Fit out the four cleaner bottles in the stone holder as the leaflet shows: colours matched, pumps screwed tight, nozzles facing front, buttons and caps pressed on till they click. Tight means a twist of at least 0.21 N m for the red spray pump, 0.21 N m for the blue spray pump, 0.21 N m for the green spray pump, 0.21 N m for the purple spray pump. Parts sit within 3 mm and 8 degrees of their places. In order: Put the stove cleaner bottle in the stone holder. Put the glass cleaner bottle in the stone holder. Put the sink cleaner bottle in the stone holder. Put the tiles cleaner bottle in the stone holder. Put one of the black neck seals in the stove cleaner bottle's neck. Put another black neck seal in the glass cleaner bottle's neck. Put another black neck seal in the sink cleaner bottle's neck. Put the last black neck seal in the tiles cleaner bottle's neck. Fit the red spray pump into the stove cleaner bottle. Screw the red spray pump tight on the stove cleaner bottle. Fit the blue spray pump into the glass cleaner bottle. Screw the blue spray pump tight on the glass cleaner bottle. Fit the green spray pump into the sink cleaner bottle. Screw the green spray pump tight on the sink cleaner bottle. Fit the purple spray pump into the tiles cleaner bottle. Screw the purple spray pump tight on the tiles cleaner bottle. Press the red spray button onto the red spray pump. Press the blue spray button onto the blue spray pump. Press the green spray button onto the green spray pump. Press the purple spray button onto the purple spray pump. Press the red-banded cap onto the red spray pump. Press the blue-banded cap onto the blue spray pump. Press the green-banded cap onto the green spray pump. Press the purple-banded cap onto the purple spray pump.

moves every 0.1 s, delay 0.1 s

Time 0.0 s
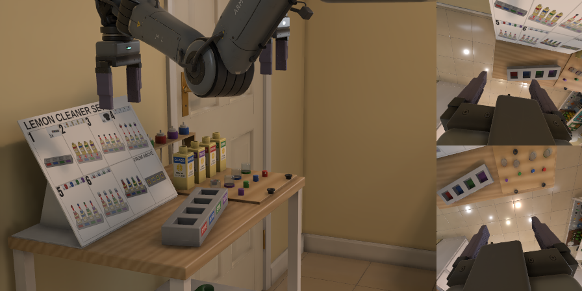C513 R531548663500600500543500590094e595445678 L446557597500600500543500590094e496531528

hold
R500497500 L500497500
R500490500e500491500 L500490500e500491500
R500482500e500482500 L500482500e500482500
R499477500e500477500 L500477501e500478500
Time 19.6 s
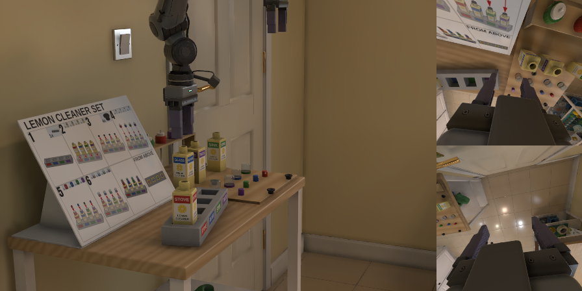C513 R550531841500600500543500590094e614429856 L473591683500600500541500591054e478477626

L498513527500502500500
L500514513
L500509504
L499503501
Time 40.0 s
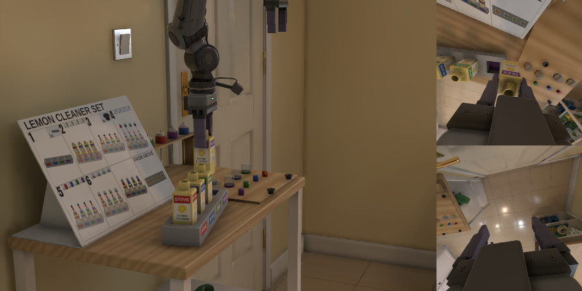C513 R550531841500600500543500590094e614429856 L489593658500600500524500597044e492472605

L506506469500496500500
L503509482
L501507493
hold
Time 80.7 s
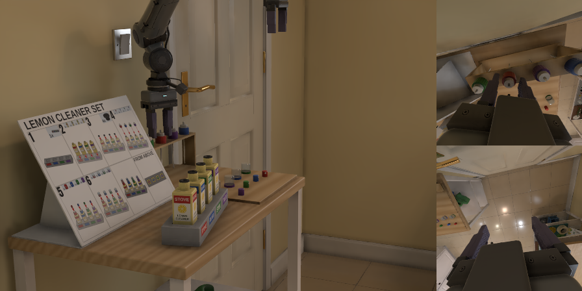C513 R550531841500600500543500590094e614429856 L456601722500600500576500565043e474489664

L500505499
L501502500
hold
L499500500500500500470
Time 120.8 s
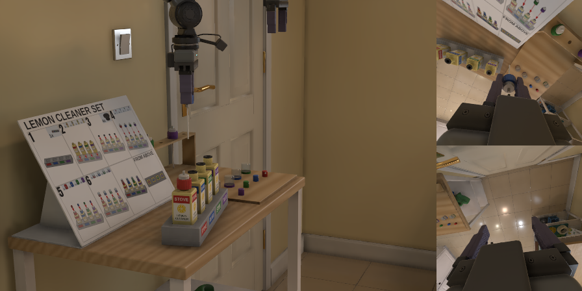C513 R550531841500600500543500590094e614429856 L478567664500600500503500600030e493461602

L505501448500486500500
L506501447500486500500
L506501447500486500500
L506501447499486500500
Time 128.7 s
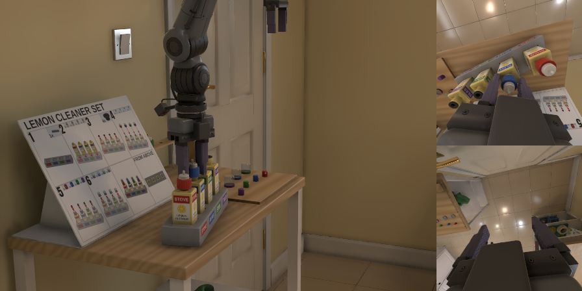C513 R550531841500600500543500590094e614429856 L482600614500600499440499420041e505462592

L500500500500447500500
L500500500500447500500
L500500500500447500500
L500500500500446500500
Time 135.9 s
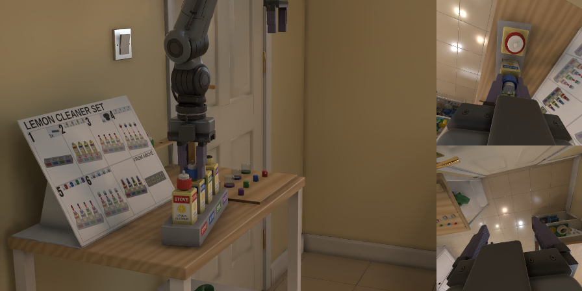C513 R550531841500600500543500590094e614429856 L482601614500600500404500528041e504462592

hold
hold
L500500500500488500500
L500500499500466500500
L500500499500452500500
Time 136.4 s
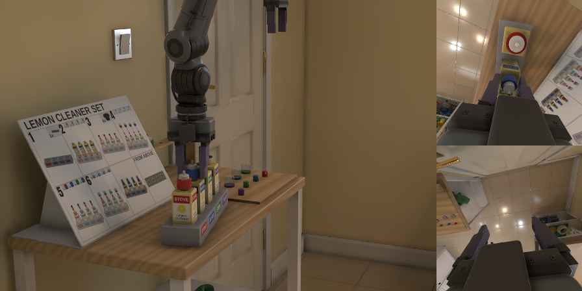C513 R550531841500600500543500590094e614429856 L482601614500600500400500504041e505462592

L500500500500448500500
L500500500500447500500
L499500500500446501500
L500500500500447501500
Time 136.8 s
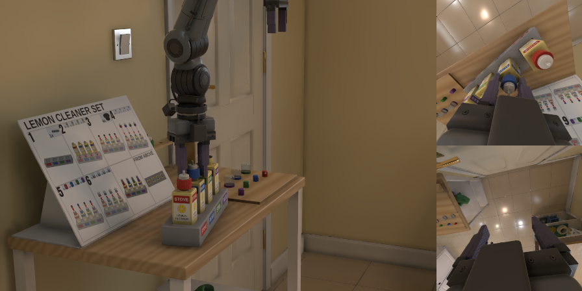C513 R550531841500600500543500590094e614429856 L482601614500600500428500430041e505463592

L501500501500447500500
L500500501500447500500
L499500500500447500500
L500500500500447500500
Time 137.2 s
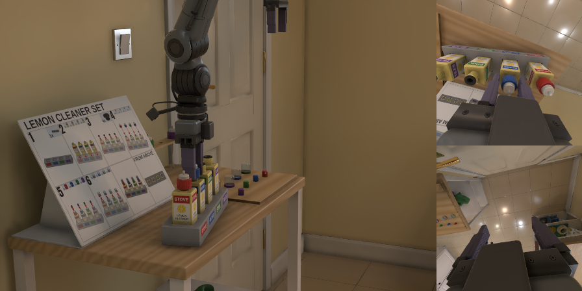C513 R550531841500600500543500590094e614429856 L482601614500600500491500400041e505463592

L500500500500447500500e498500501
L500500500500447500500
L499500500500447500500
L501500499500447500500
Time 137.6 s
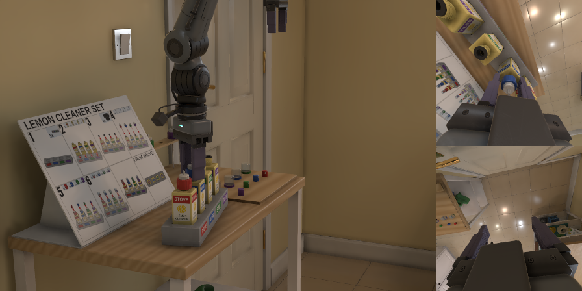C513 R550531841500600500543500590094e614429856 L482601614500600500566500425041e505463592

L500500500500446500500
L500500501500446500500
L500500501500447500500
L500500500500447500500
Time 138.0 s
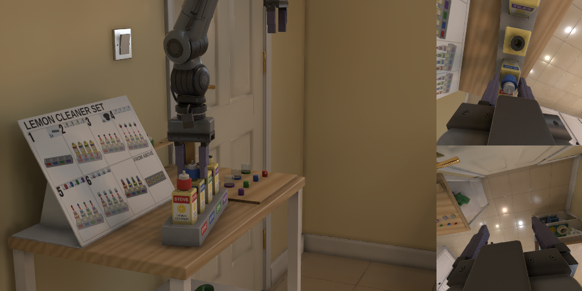C513 R550531841500600500543500590094e614429856 L482601614500600500600500507041e506463592

L500500499500447500500
L500500500500447500500
L500500500500447500500
L500500500500447500500
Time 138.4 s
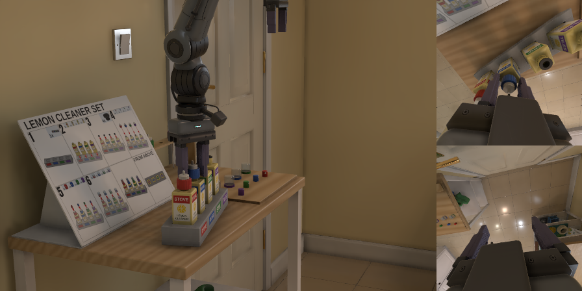C513 R550531841500600500543500590094e614429856 L482601614500600500571500570041e506463592

L500500500500447500500
L500500500500447500500e497498501
L500500500500447500500
L499499501500446501500
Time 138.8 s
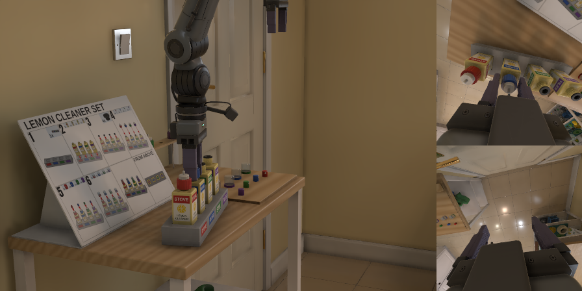C513 R550532841500600500543500590094e614429856 L482601614500600500498500600041e506463592

L502500499500446500500
L500500500500459500500
L499500500500481500500
hold
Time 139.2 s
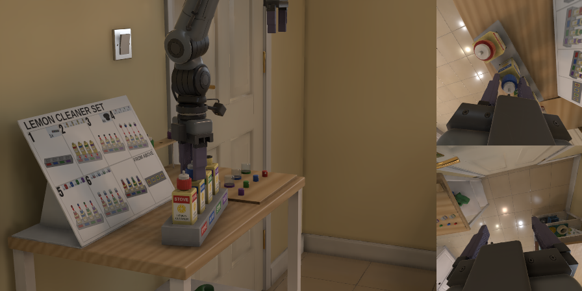C513 R550531841500600500543500590094e614429856 L482601614500600500436500577041e506463592

hold
L500500500500500500472
hold
hold
hold
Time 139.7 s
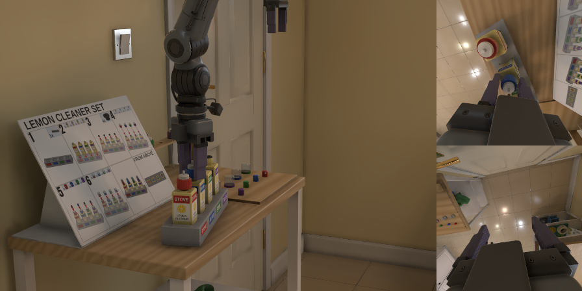C513 R550531841500600500543500590094e614429856 L482601614500600500435500576034e506463592

hold
hold
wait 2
L500500500500523500500
L500500500500545500500
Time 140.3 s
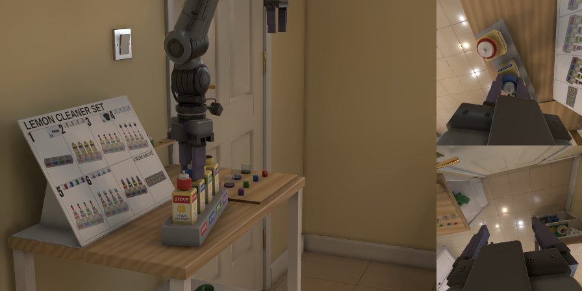C513 R550531841500600500543500590094e614429856 L482601614500600500439500579030e506463592

L500500500500552500500
L500500500500553500500
L500500500500554500500
L500500500500554500500
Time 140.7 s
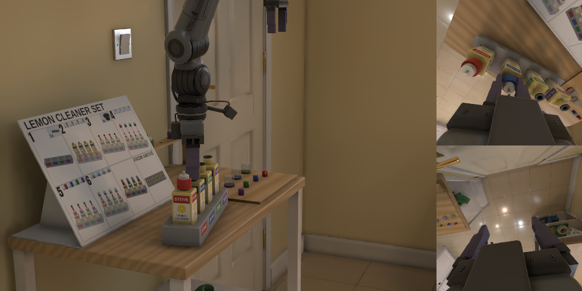C513 R550531841500600500543500590094e614429856 L482601614500600500524500597030e506463592

L500500500500553500500
L500500500499553500500
L500500500499553500500
L500500500500553499500
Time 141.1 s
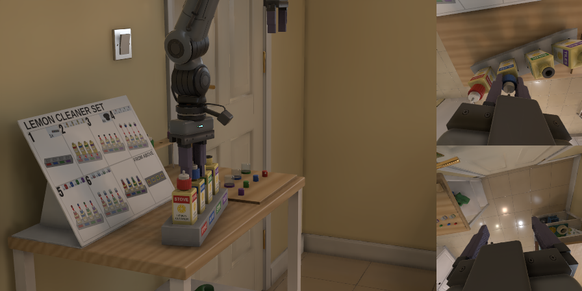C513 R550531841500600500543500590094e614429856 L482601614500600500587500549030e506463592

L500500500500553499500
L500500500500554500500e496499502
L500500500500554500500
L500500500499553500500
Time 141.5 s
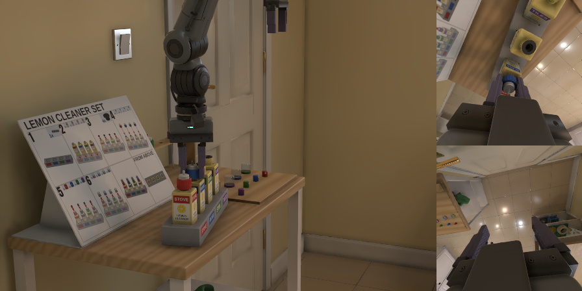C513 R550531841500600500543500590094e614429856 L482601614500600500595500470030e505463592

L500500500500553500500
L500500500500553500500
L500500500500553500500
L500500500500554500500
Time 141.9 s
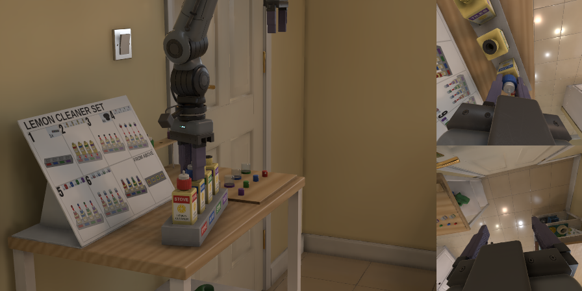C513 R550531841500600500543500590094e614429856 L482601614500600500544500410030e505463592

L500500500500554500500
L500500500500553500500
L500500500500553500500
L500500500500553500500
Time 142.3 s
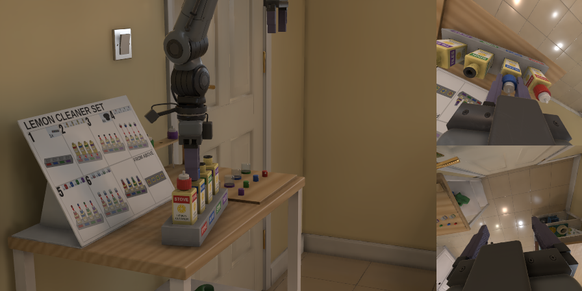C513 R550531841500600500543500590094e614429856 L482601614500600499475499403030e505463592

L500500500500554500500
L500500500500554500500
L500500500500553500500e497498501
L500500500500553500500
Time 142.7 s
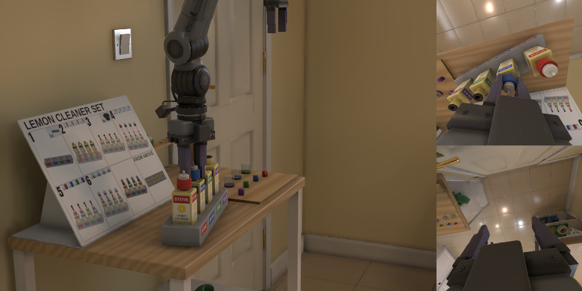C513 R550531841500600500543500590094e614429856 L482601614500600499412499452030e504463593

L500500500500553500500
L500500500500550500500
L500500500500531500500
hold
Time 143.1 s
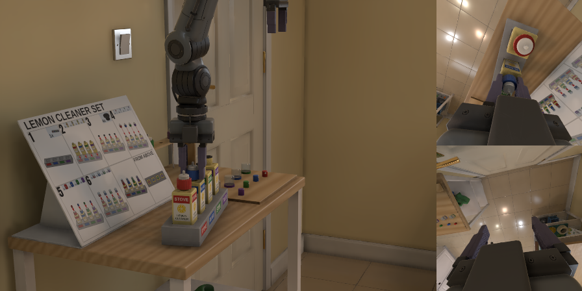C513 R550531841500600500543500590094e614429856 L482601614499600499403500525030e504463593

hold
hold
L500500500500500500510
hold
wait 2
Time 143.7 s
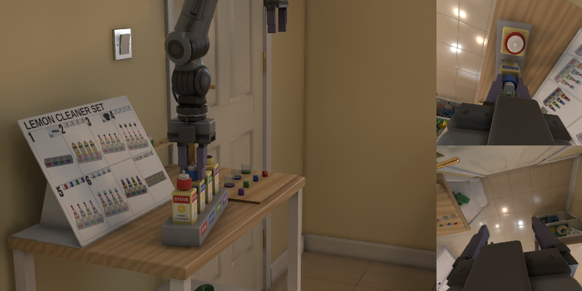C513 R550531841500600500543500590094e614429856 L482601614499600499404500528036e504463593

hold
hold
L500500500500488500500
L500500500500466500500
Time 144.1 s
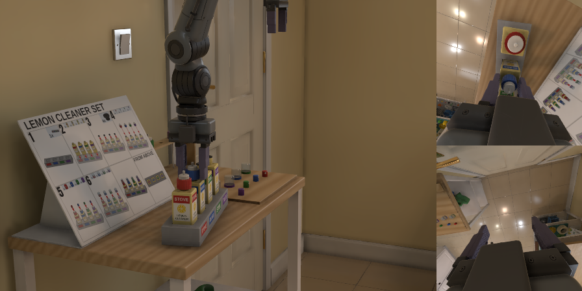C513 R550531841500600500543500590094e614429856 L482601614499600500402500521040e504463593

L500500499500452500500
L499500499501448500500
L500500500501447500500
L500500501500446500500
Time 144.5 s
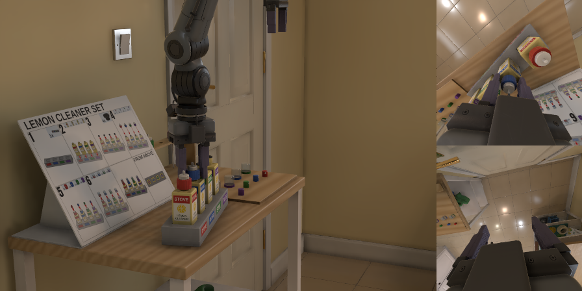C513 R550531841500600500543500590094e614429856 L482601614500600500415500447040e505463592

L501500501500447500500
L500500500500447500500
L500500499500446500500
L500500500500447500500
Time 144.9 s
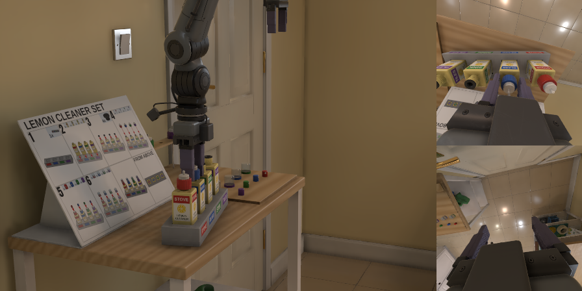C513 R550531841500600500543500590094e614429856 L482601614500600500481500402040e505463592

L500500500500447501500e497498501
L500500500500447500500
L498500501500447500500
L501500500500447500500
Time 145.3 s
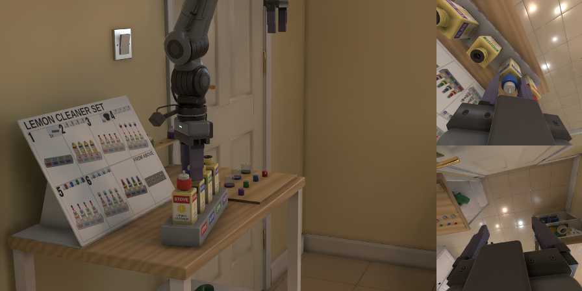C513 R550531841500600500543500590094e614429856 L482601614500600500558500418040e504463593

L501500500500446500500
L500500499500446500500
L499500500500447500500
L500500500500447500500
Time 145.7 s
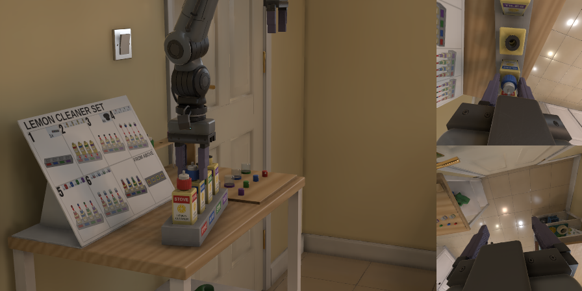C513 R550531841500600500543500590094e614429856 L482601614500600500600500496040e505463592

L500500500500447500500
L500500500500447500500
L500500500500447500500
L500500500500447500500
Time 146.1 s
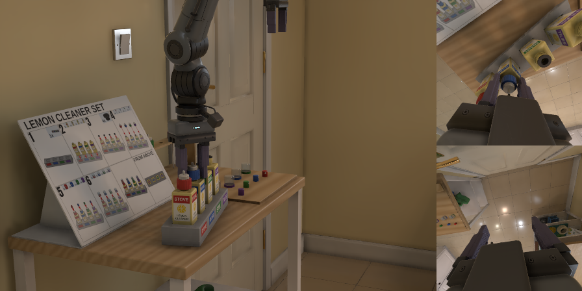C513 R550531841500600500543500590094e614429856 L482601614500600500571500570040e505463592

L500500500500447500500
L500500500500447501500
L500500500500446501500
L500500500501446500500
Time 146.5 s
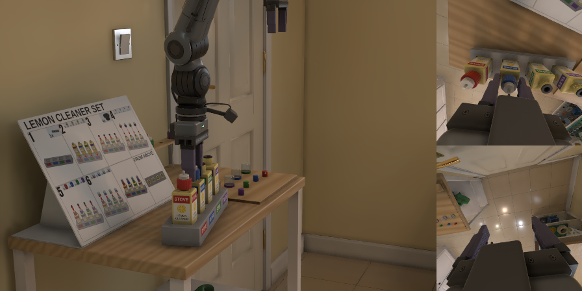C513 R550531841500600500543500590094e614429856 L482601614500600500498500600040e506464592

L500500500501447500500
L500500500500447500500
L500500501500459500500
L500500501500481500500
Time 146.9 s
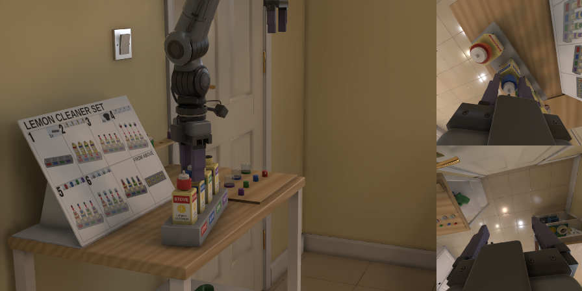C513 R550531841500600500543500590094e614429856 L482601614500600500438500579040e506464592

L501500500500496500500
L500500500
L500500500500500500473
hold
L500500500
